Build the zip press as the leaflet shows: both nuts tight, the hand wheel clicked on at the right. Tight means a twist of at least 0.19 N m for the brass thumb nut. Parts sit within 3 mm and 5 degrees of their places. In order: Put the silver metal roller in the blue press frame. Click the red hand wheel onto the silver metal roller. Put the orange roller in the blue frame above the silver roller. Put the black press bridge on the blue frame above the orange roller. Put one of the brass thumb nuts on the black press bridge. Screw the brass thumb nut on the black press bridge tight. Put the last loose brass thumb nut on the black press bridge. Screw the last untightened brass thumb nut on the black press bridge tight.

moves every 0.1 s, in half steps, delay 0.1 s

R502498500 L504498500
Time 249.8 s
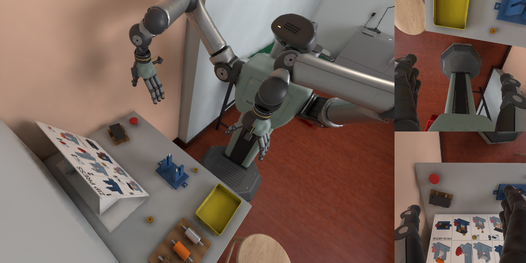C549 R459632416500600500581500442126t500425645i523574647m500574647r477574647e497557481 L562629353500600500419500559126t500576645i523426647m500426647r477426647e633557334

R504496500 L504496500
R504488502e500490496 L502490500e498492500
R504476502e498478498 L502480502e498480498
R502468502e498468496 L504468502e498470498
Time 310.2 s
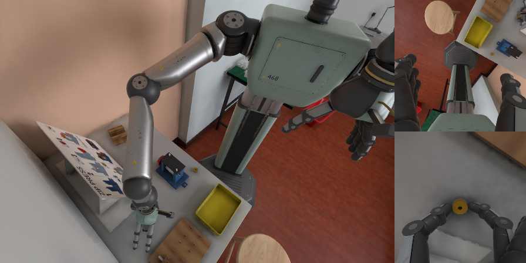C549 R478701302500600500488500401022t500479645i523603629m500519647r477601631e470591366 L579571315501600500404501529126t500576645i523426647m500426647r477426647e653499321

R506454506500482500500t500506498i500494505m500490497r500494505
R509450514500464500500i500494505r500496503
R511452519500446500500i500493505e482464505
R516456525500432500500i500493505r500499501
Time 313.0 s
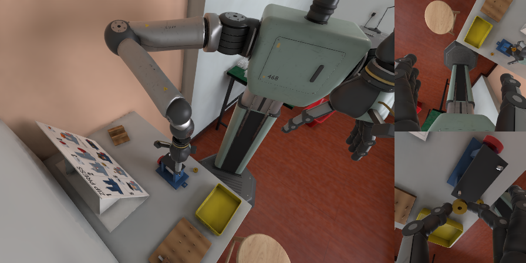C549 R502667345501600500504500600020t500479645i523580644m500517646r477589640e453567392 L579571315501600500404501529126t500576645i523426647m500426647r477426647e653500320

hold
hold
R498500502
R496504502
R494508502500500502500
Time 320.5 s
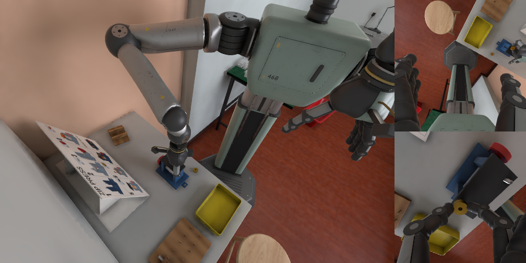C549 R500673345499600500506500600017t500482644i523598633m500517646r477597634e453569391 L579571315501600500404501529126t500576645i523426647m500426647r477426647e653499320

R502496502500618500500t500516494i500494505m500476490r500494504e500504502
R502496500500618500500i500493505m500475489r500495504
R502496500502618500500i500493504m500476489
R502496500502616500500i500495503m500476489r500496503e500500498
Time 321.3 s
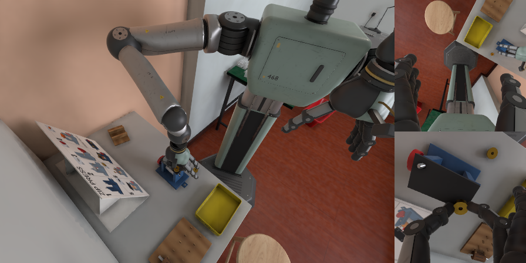C549 R500673345500600500599500485017t500482644i523585642m500517646r477587641e453571393 L579571315501600500404501529126t500576645i523426647m500426647r477426647e653500320

R500496500500618500500e500502502
R500496500502618500500
R500496500502618500500
R500496500500618502500
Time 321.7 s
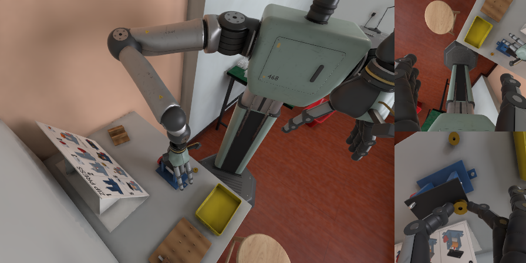C549 R500673345501600500541500409017t500482644i523580645m500517646r477588641e453572394 L579571315501600500404500529126t500576645i523426647m500426647r477426647e653500320

R500496500500616502500t500513495m500480492e502500496
R500496500500616500500
R500496500500610500500
R498496502500568500500t500513495m500481492
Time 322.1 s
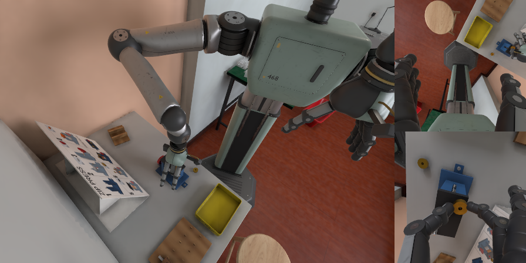C549 R500673345501600500456500410017t500482645i523580645m500517646r477588640e453573394 L579571315501600500404501529126t500576645i523426647m500426647r477426647e653500320

hold
R500496502t500512495m500483493
R500496502500500502500
hold
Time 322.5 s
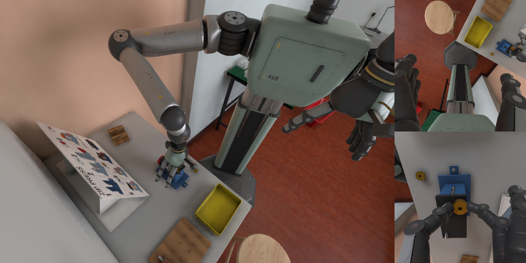C549 R500673345501600499439500420018t500481645i523580645m500517646r477588640e452574395 L579571315501600500404501528126t500576645i523426647m500426647r477426647e653500321

hold
R500496502500496500500t500509496m500487495
Rt500503499m500496499
R500496502500496500500t500499500m500501500
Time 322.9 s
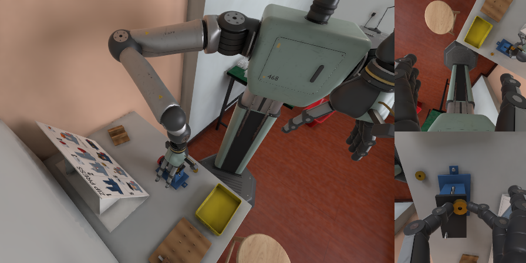C549 R500673345501600499440500420018t500481645i523580645m500517646r477588640e453574395 L579571315501600500404501529126t500576645i523426647m500426647r477426647e653500320

R500496502500488502500
R500498502500448502500m500501500
R502498502500404500500t500499500e500492494
R502498502500386500500t500498500m500503500
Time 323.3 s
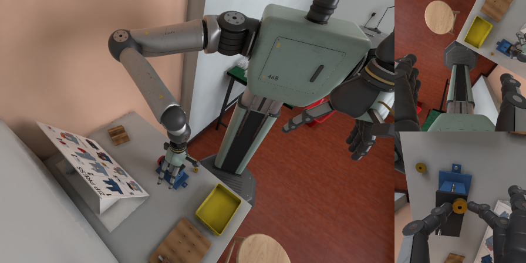C549 R500673345500600500463500407022t500479645i523580645m500519647r477588640e453574395 L579571315501600500404501529126t500576645i523426647m500426647r477426647e653500320

R502498502500382500500t500495500i500508496m500505500r500505497
R502498502500382500500i500513492r500507495
R502498502498382500500t500497500i500516490e502494494
R502498502498382500500i500513491r500509492
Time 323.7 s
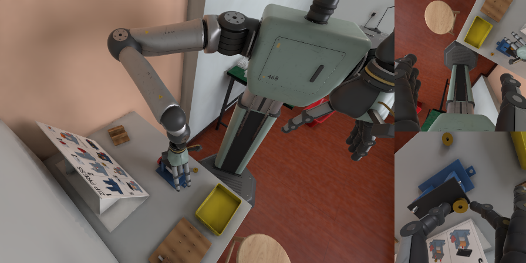C549 R499673345500600500549500413031t500475645i523588640m500523647r477592638e453573394 L579571315501600500404501529126t500576645i523426647m500426647r477426647e653500320

R502498502500382500500i500510492
R502498502500382500500i500507494r500507494e501490490
R502498502498384500500
R504498500498382500500r500506495
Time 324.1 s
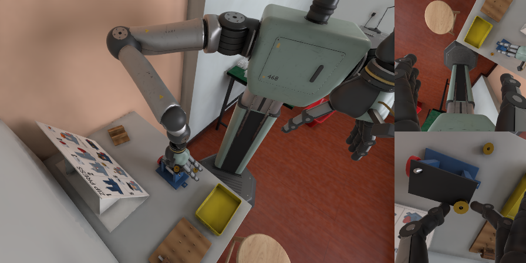C549 R499673345500600500599500483032t500474645i523599633m500524647r477597634e453571393 L579571315501600500404501529126t500576645i523426647m500426647r477426647e653500321

R504500502500382500500i500504496
R502498502500384500500i500503497r500504496
R502498502498382500500r500502498e502492494
R502498502498382500500i500502498
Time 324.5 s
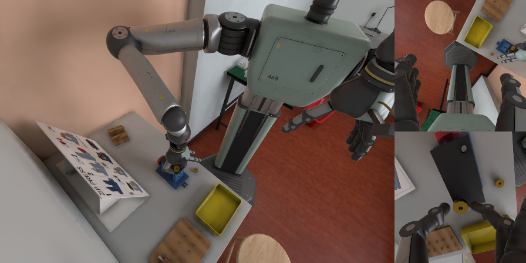C549 R500673345500600501582500557032t500474645i523600631m500524647r477602630e453571392 L579571315501600500404501529126t500576645i523426647m500426647r477426647e653500321

R502498500498382500500r500503497
R502498502498384500500r500503497e502492494
R502498502498390500500
R504498500500432500500
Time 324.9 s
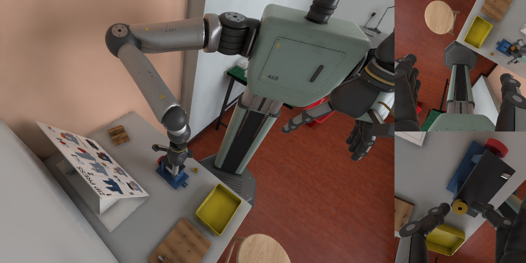C549 R500673345500600500497500600032t500474645i523600632m500524647r477601631e453569392 L579571315501600500404501529126t500576645i523426647m500426647r477426647e653500320

R502498502500476500500
hold
hold
Rt500502500m500498500r500502498
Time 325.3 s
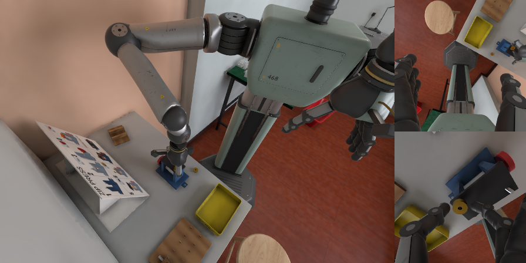C549 R500673345500600500477500597032t500474645i523599632m500524647r477601631e453568392 L579571315501600500404501529126t500576645i523426647m500426647r477426647e653500321

R502498500500502500500t500506500m500495500
R504498500500504500500m500495500
Rt500506500m500495500
R502500502500502502500t500501500m500499500
R502500502500510502500t500507498i500502498m500489497r500502499
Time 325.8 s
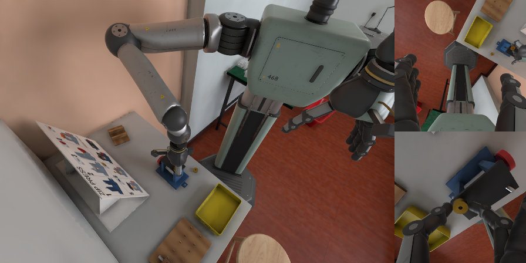C549 R500673345500600500478500598022t500480645i523599632m500520647r477600632e453568391 L579571315501600500404501529126t500576645i523426647m500426647r477426647e653500321

R502498502500552500500t500514494i500499501m500479491r500499501
R502498500500594500500t500518492i500496503m500473487r500495504
R502498500500614500500t500516493i500494505m500477489r500494505e502504498
R502496500500620500500t500515494i500493505m500478490r500494505
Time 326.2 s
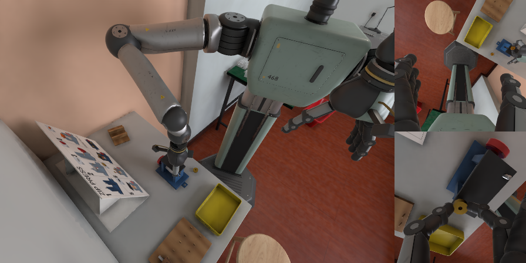C549 R500674345500600500515500599017t500482644i523598634m500517646r477599632e453569392 L579571315501600500404501529126t500576645i523426647m500426647r477426647e653500321

R502496502502618500500i500493505r500494505
R502498502502620500500t500514495m500478491r500494504
R502496500502620500500i500495503e502504498
R502496502500618502500r500497502
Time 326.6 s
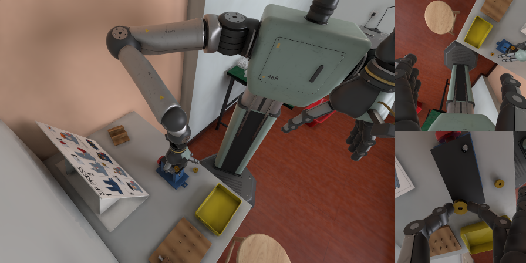C549 R500674345500600500587500549017t500482644i523590639m500517646r477591638e453571392 L579571315501600500404501529126t500576645i523426647m500426647r477426647e653500321

R502498502500618502500i500497502r500495503
R502496500500618500500t500513495i500496502m500479491e500500500
R502496500500618500500m500480492r500497502
R502498500502618500500t500512495i500498501m500481492r500498501
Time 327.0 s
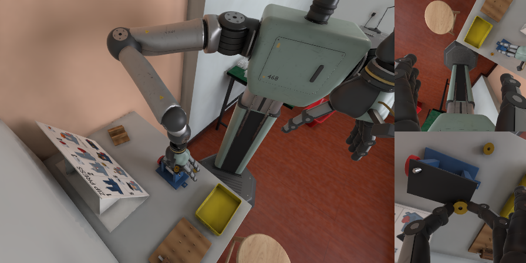C549 R500674345500600500593500463017t500482645i523586642m500517646r477586642e453571393 L579571315501600500404501529126t500576645i523426647m500426647r477426647e653500320

R502496500502620500500t500512496i500498501r500498501
R502496500500620500500i500497501m500482493r500499500
R502498500500618502500i500498501r500499501e500504500
R502496502500618500500i500498501m500483493r500498501
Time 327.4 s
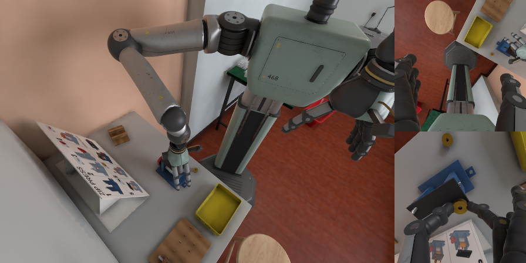C549 R500674345501600500529500404018t500481645i523582643m500517646r477584643e453573394 L579571315501600500404501529126t500576645i523426647m500426647r477426647e653500320

R502496500500618500500t500511496i500497501
R502498500502610500500i500498501m500484494r500501499
R502496500502568500500i500498501m500485494r500500499e500498496
R502496502500524500500t500511496i500499500r500499500
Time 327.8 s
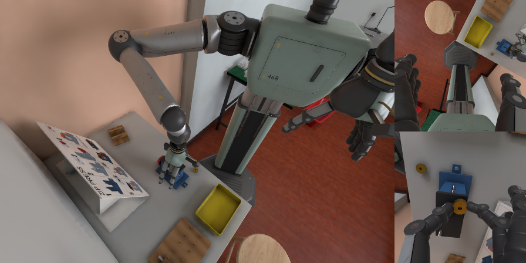C549 R500674345501600500454500411018t500481645i523579645m500517646r477582644e453575395 L579571315501600500404501529126t500576645i523426647m500426647r477426647e653500320

Rr500497501
Rm500486494r500496502
hold
hold
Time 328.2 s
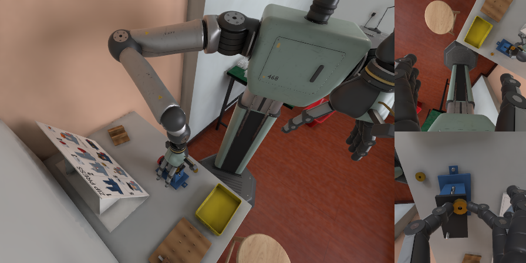C549 R500674345501600500437500422018t500481645i523578645m500517646r477580644e453574395 L579571315501600500404501529126t500576645i523426647m500426647r477426647e653500320

hold
R500496502
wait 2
Rt500508497m500489496
R502496502500498502500t500503499m500496499
Rt500499500m500501500
R502496502500488500500
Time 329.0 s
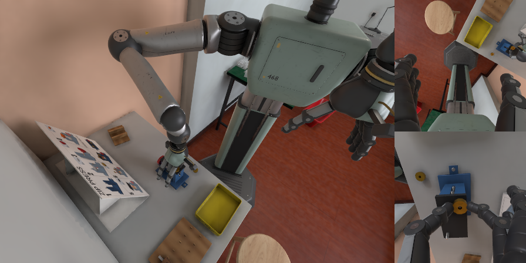C549 R500673345500600500438500422019t500481645i523578645m500517646r477578645e453574394 L579571315501600500404501528126t500576645i523426647m500426647r477426647e653500320

R502496502500448500500t500499500m500501500
R502498502498406500500t500499500
R502498502498388500500t500497500m500503500e500492496
R502498502500382500500t500495499i500508496m500505499r500508496
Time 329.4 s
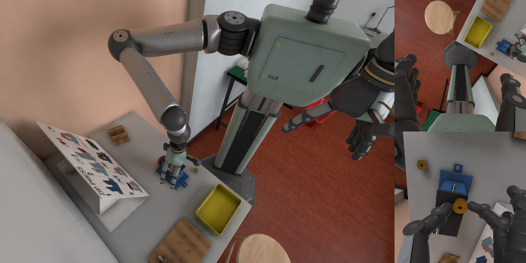C549 R500673345500600500471500404023t500479645i523578645m500519647r477578645e453574395 L579571315501600500404501529126t500576645i523426647m500426647r477426647e653500320

R502498500500382500500i500514492m500505499r500514492
R502500502500382500500t500497500i500514492m500503500r500516491
R502498502498382500500i500513492r500513491e500492496
R502498502498382500500i500510493r500511491
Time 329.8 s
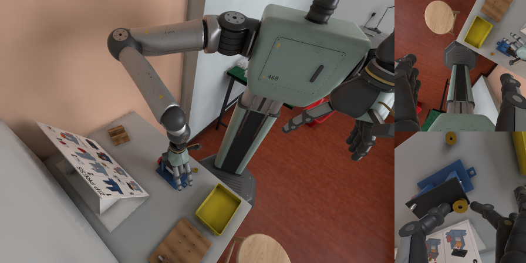C549 R500673345500600500556500417032t500475645i523589639m500524646r477590639e453573394 L579571315501600500404501529126t500576645i523426647m500426647r477426647e653500320

R502498502498384500500i500508494r500505496
R504498502500384500500i500507495
R502498500500384500500e501492490
R502498500498382500500r500504496
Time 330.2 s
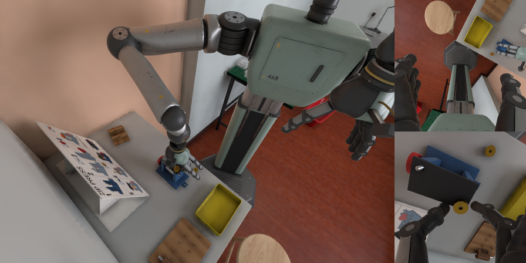C549 R500673345500600500600500490033t500474645i523600631m500524647r477598633e453572393 L579571315501600500404501529126t500576645i523426647m500426647r477426647e653500320

R502498502498382500500r500503497
R502498502498382500500r500503497e502490492
R502498502498382500500
R502498502498384500500
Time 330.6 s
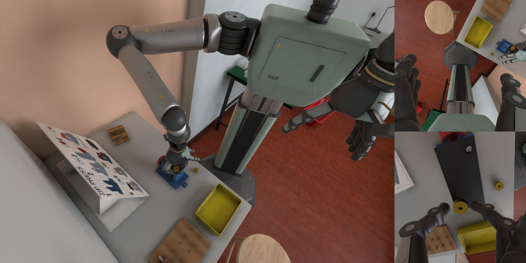C549 R500673345500600500570500572033t500474645i523602629m500524647r477599633e453570392 L579571315501600500404501529126t500576645i523426647m500426647r477426647e653500320

R504498502498384500500
R502498500498392500500
R502498500500430502500
hold
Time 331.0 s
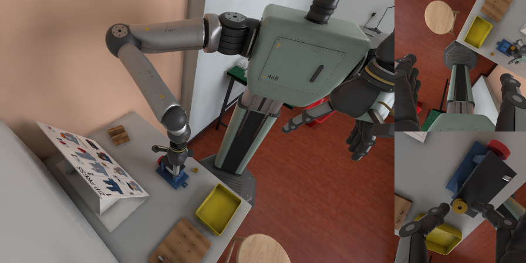C549 R500673345500600500492500600033t500474645i523602629m500524647r477599632e453569392 L579571315501600500404501529126t500576645i523426647m500426647r477426647e653500321

hold
hold
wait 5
R502500502t500504500m500497500
Rt500505500m500495500
